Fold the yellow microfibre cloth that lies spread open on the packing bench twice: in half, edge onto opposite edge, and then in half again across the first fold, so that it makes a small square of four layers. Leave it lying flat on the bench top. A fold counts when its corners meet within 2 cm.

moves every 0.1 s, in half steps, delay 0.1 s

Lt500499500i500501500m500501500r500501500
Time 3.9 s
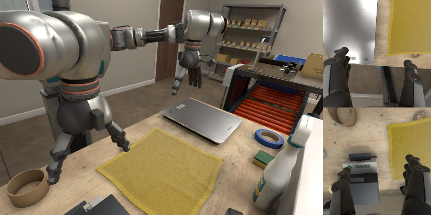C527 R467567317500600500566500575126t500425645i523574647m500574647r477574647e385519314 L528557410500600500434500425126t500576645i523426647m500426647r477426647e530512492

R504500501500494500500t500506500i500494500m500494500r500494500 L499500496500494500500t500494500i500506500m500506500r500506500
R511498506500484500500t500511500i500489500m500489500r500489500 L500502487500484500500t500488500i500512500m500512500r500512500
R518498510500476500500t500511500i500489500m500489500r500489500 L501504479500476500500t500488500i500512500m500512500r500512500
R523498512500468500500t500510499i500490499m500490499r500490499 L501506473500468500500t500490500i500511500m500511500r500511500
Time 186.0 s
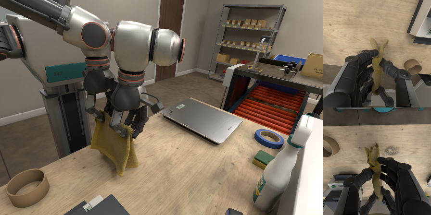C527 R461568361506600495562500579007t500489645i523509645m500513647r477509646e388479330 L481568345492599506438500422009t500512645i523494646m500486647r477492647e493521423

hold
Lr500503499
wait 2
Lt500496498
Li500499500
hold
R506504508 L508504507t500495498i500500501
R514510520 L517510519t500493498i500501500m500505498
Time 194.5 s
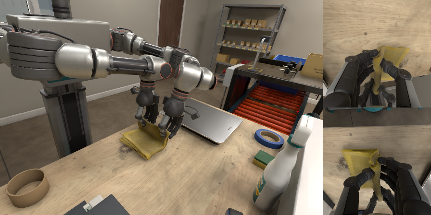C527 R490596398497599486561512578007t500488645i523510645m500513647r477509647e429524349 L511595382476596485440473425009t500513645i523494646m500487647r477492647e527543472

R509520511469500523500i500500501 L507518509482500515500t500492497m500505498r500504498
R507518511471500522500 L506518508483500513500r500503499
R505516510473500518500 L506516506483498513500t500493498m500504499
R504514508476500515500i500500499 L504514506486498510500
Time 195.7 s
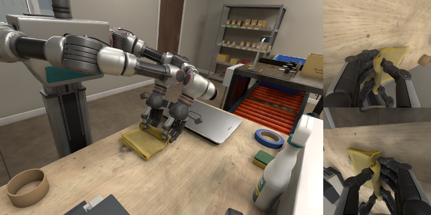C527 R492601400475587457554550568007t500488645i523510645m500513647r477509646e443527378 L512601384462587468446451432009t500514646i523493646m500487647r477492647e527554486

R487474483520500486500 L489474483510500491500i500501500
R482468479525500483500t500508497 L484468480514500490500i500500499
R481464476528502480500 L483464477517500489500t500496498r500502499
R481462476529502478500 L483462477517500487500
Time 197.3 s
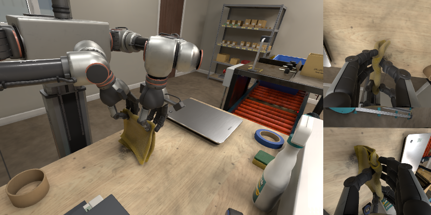C527 R474575379537586535553449568008t500489645i523512646m500514648r477510647e386530314 L495575363495599511438505422009t500512645i523493646m500485648r477491647e511525440

R472486465529500476500 L474484464517500487500t500497499
R472488465529500476500 L473484463515500486500t500498499r500503499
R473490467529500478500t500505498 L474488466515500488500
R476494471526500481500 L476490471513500487500
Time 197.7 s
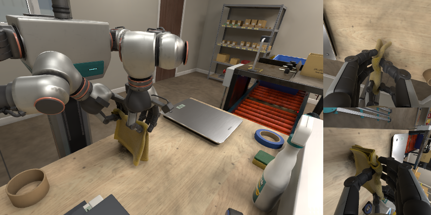C527 R469571371551569552542427554007t500490645i523512646m500514648r477510647e365541310 L490571355504597523439521423009t500513645i523492646m500485648r477491647e497520426

R479496474522500484500t500504498r500497498 L481494474510500489500m500503499r500502499
R484498480517500487500 L484496478509500493500
R485498482511500491500t500503499m500493498 L484496480506500496500
R485498482t500505498m500492497r500496498 L486496480t500497499m500504498r500503499
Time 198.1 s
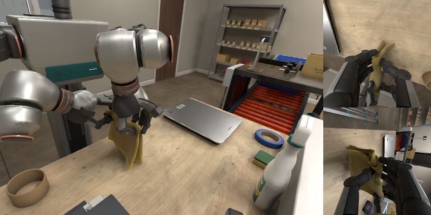C527 R464570366558554561534416543007t500490644i523512646m500514648r477511647e352550310 L485570350510595531441531425010t500513645i523492646m500485648r477491647e481519416

R491498489t500507497i500498499m500491496r500495498 L491498489i500501500
R497500497 L498500495
Rt500508497i500497499m500490496r500495498 Lt500496499
Rt500509497i500497499r500494498
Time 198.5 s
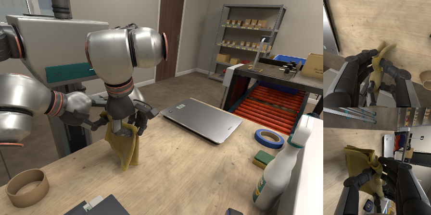C527 R463570364558553562533415542007t500490644i523511646m500515648r477510647e348551311 L484569348511595531441531425009t500513645i523492647m500486647r477491647e474519413

Rt500510496i500497499m500489496
hold
Rt500508497 Lt500497499m500504499
Rm500490496
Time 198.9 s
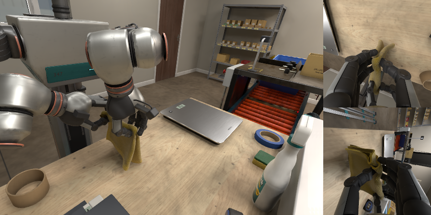C527 R463570364558553562533415542007t500491644i523510646m500515648r477510647e348551311 L484569348511595531441531426009t500512645i523492647m500485647r477491647e473519413

Rt500507497r500495498
Ri500499499 Lt500498499
Ri500499500m500490497
Rt500506498
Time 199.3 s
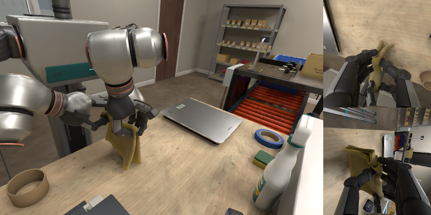C527 R463570364558553562533415542007t500491644i523510645m500515648r477510647e348551311 L484569348511595531441531426010t500513645i523492647m500485648r477491647e473519413

hold
Rm500491497
Rt500506498i500499500r500496499 Lt500497499
Rt500505499m500492497
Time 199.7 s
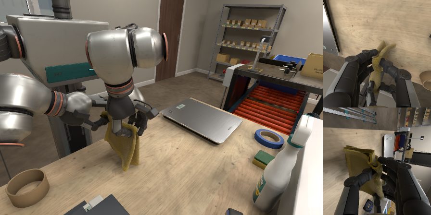C527 R463570364558553562533415542007t500490644i523510646m500515649r477510647e348551311 L484569348511595531441531426010t500513645i523492647m500486648r477491647e473519413

Rt500504499i500500499r500497499
hold
Rt500503499i500501500m500493497
Rt500502499r500497499
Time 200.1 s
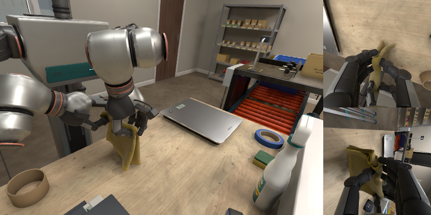C527 R463570364558553562533415542007t500490645i523511646m500515649r477510647e348551311 L484569348511595531441531426010t500513645i523492647m500486648r477491647e473519413

hold
hold
R508506513 L509504511
R519512526t500505499i500499500m500493498 L521510526
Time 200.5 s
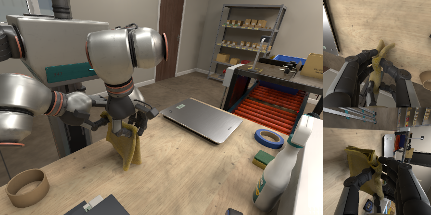C527 R463570364558553562533415542008t500489645i523512646m500514648r477510647e348551311 L484570348511595531441531426010t500513645i523492647m500486648r477491647e474519413

R531516538t500505498m500492497r500496498 L533516539
R538520549 L541522548
R541526554 L543526553
R542528555t500504499r500497499 L542526555e571498552
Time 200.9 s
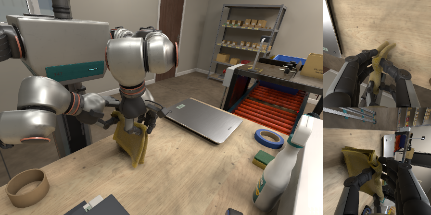C527 R470574373558553562533415542007t500489645i523511646m500514648r477510647e356553311 L491574357511595530441531426010t500513645i523492647m500486648r477491647e489520421

R542530555 L542528555e564494554
R541532554 L544532556e559506554
R541536554 L542536555
R539536552497500501500m500493498 L542536550
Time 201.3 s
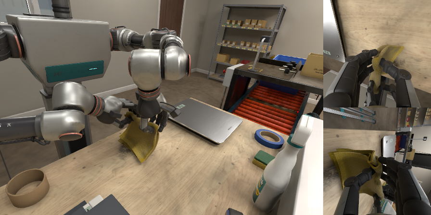C527 R479581385558553562533415542008t500489645i523511646m500514648r477510647e369556314 L500580369511595530441531426010t500513645i523492647m500486648r477491647e503520432

R530532542492500506500 L532532541497498503500
R522524529485500512500t500503499r500497499 L524524529491498507500
R514514520477500517500 L516516520488500511500
R510510514471500522500t500503499i500501500m500494498r500498499 L512512515485500512500
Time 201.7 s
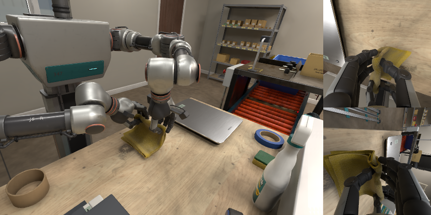C527 R485587393554561558538421548008t500489645i523511646m500514649r477510647e381555316 L506586377508596526440525424010t500513645i523492647m500486648r477491647e512524442

R509508511471500524500t500502499 L509510511483500513500
R509508511471500524500 L509512510483500513500
R507508511469500523500 L509512510485500514500
R507508511469500523500t500504499 L507510509485500514500
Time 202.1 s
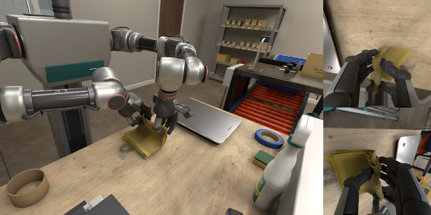C527 R487589395542580542550441563008t500487646i523512646m500513648r477510647e395542319 L508589379498599514438510422010t500513645i523493647m500486648r477491647e519527451

R507508511471502524500t500506498i500499500m500494498r500497499 L507512509483500513500
R509510511471500524500e567446544 L507512509483500513500m500503499
R509510511469500523500 L507512509483500513500
R507510511471500524500 L507512509483500513500
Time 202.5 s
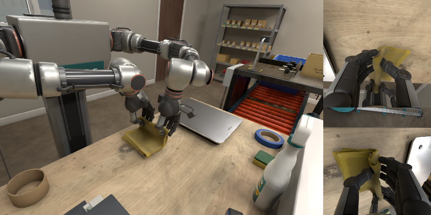C527 R488592396527594522558466574008t500487646i523512646m500513648r477510647e409530327 L509592380489599502438495422010t500513646i523493646m500486647r477491647e524532461

R507510509471500524500t500505498 L507512509485500512500
R507512511471500524500m500495498 L507514509485498512500t500497499r500502499
R507512511471500522500r500499500 L508512507483498513500
R507512511469500521500t500504499 L506514508483500513500
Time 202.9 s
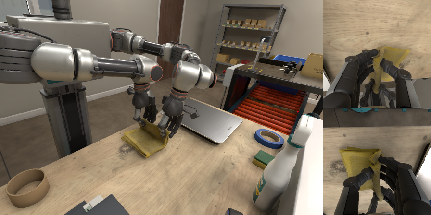C527 R490595398509600501562493578008t500487646i523512646m500512648r477509647e423523340 L511594382479597491440480423010t500514646i523493646m500486647r477491647e527537469

R507514511469500523500 L506514508483500513500
R507514511471500524500t500505498r500498499 L506514506483500513500
R507514509471500524500 L506514506483500513500
R506516508471500522500t500505498m500496499 L504514506485500514500
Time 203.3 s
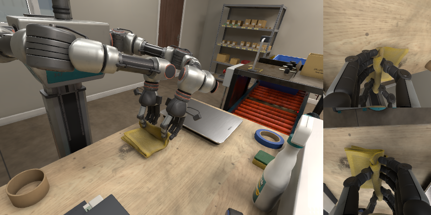C527 R491597399492597479561522577008t500486646i523512646m500512647r477509647e434521356 L512597383470593478442464427010t500514646i523493646m500486647r477491647e528543478

R506516508471500522500i500501500r500499500 L504514506485500512500
R504516508474500521500 L504514506485500512500
R504512508477498517500e521528567 L505512504486500510500
R504510506481498512500e513558543 L503510503489500507500e495524520
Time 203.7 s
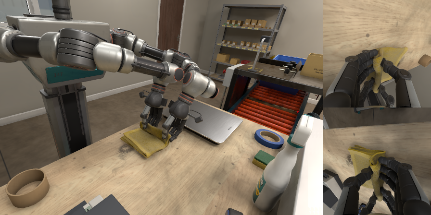C527 R492600400477589460555546570008t500486646i523512646m500512647r477509647e441523374 L513600385461587468446451432010t500514646i523493646m500486647r477492647e529549485

R501508503489500507500e504554518 L502506501
hold
hold
hold
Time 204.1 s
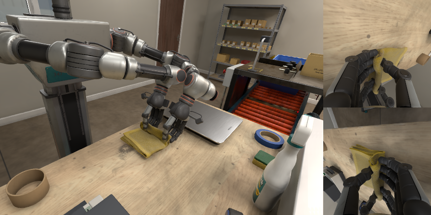C527 R492601401473585454553553566008t500486646i523512646m500512647r477509647e443532380 L513601385460585465447448433010t500514646i523493646m500486647r477492647e528553487

R496496494506500496500t500506498 L497492497503500499500
R491486489513500492500 L493484489506500496500
R486476480519500488500 L489476482509500493500
R483468477523500483500 L484470480511500491500
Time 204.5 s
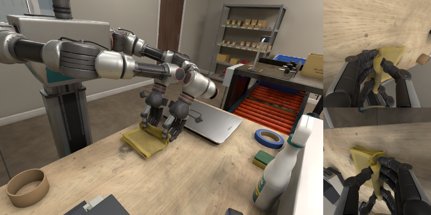C527 R491599400477588459555546570008t500486646i523512646m500512647r477509647e442530374 L512599384462587468446451432010t500514646i523493646m500486647r477492647e528551486

R479466476526500479500t500505498 L482466479514500490500
R479464474528500480500 L483466477515500488500
R479466474528500480500 L481466474515500488500
R478468473528500480500 L481466474514500490500
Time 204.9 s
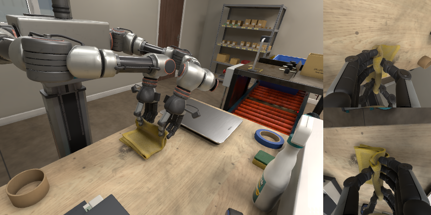C527 R487591395492597478560523577008t500487646i523512646m500513648r477510647e433526354 L508592379469592477442462428010t500514646i523493646m500486647r477491647e528544477

R476468471528502480500 L479466474514500490500
R476470471528502480500 L479468474515500488500
R476472471528500480500 L478470473515500488500
R475472468529500478500 L478472471515500488500
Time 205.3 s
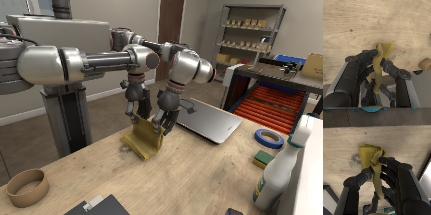C527 R482585389508600498562496578008t500487646i523513646m500513648r477510647e419527335 L504585373477596487440475424010t500514646i523493646m500486647r477491647e525536465

R475474468529500478500i500499500 L479474469514500490500
R475476468528500480500 L477474469514500490500
R473478467528500480500 L476474471515500488500
R474480466529500478500 L476476471515500488500
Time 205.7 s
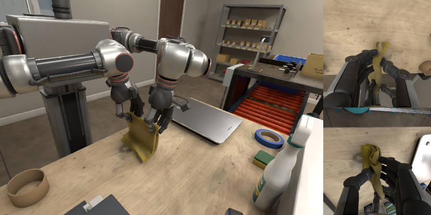C527 R477579382524595519559470575008t500488646i523512646m500513648r477510647e401532321 L499579367485599498438488422010t500514646i523493646m500486648r477491647e519529452

R474482466529500478500 L475478468515500488500
R472484465526500479500 L474480466515500488500
R472484465528500480500 L474484466513500487500
R472486465529500478500 L474484466512500489500
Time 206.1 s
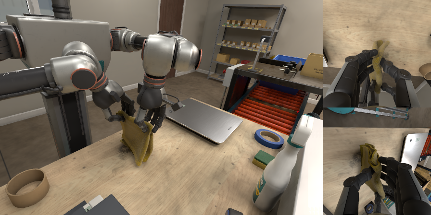C527 R471574375539584538552446566008t500488645i523512646m500513648r477510647e380540313 L493574360493599509438503422010t500513646i523493646m500486648r477491647e510523439

R472490465529500478500 L474486466514500490500
R472492465529500478500 L474488466515500488500
R474494466526500479500 L475490468512500489500
R476494471523500483500 L478492471511500491500
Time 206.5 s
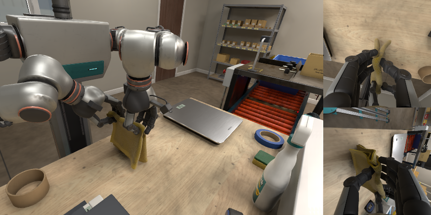C527 R465571367552567554541425552008t500488645i523512646m500514648r477511648e361550311 L488571353501598519439516423010t500513646i523493647m500486648r477491647e496519426

R481496476518500485500 L483494475510500491500
R482498479515500488500 L484496478507500492500
R484498480 L486496480
R485498482503500497500 L487498483
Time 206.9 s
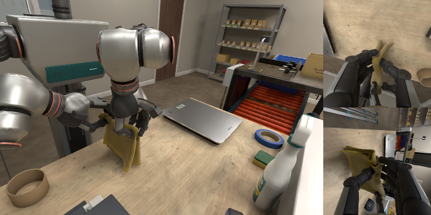C527 R461570362558554562533416542008t500488645i523512646m500514648r477511648e348557312 L484570348506597525440524424010t500513646i523493647m500486648r477491647e482518417

R491500490 L493500491
L499500497
hold
hold
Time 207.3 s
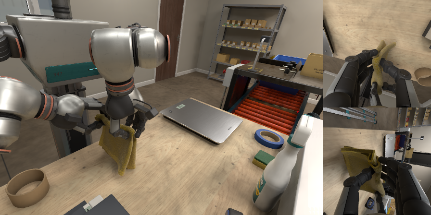C527 R460570360558553562533415542008t500488645i523512646m500514648r477511648e345557312 L482570346507597525440524424010t500513646i523493647m500486648r477491647e477518414

hold
hold
hold
L500500500
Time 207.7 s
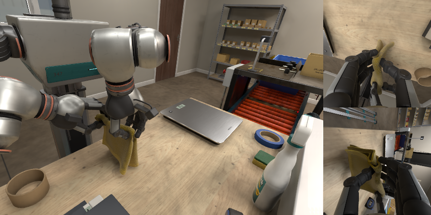C527 R460570360558553562533415542008t500488645i523512646m500514648r477511648e345557312 L482570346507597525440524424010t500513646i523493647m500486648r477491647e477518414

Re503510503
Re506522508
R501504503e507530511 L502500501
R507512509e510524508 L511506512
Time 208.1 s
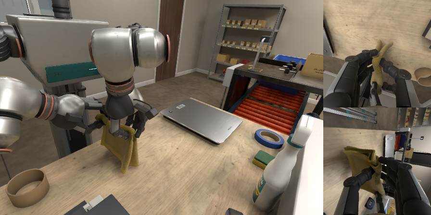C527 R460570360558553562533415542008t500488645i523512646m500514648r477511648e346559313 L482570346507597525440524424010t500513646i523493647m500486648r477491647e477518414

R514522520 L519512524
R527530533 L531516538
R536532544 L539518547
R541526554 L544520556
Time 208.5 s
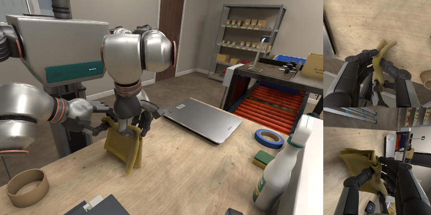C527 R464575365558553562533415542008t500488645i523512646m500514648r477511648e350564315 L487573352507597525440524424010t500513646i523493646m500486648r477491647e486519419

R543522559 L546520558
R545520560 L546522556
R545522560 L544526556
R545526560t500504499 L542530555
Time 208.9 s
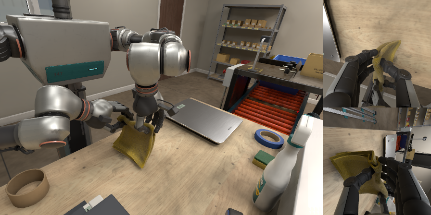C527 R474580378558553562533415542008t500488645i523512646m500514648r477511648e361568317 L497577364507597525440524424010t500513646i523493646m500486648r477491647e502520431

R544528557 L542532555
R544528557 L543534553
R541528554497500501500 L538536549
R529522540489500509500t500503499 L526528534494500504500
